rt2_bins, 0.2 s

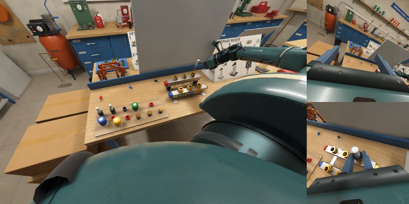R 433 -637 157, 74 17 -65, 24 -97 1, 25. L 406 193 509, 88 -42 -23, -36 -90 25, 110. Base. Head -35 50. Camera 93 -45 519, 53 -37 -76, -58 -82 0

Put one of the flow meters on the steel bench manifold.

0 128 128 122 129 126 127 255 128 128 128 128 128 128 0 128 128 128 128 128
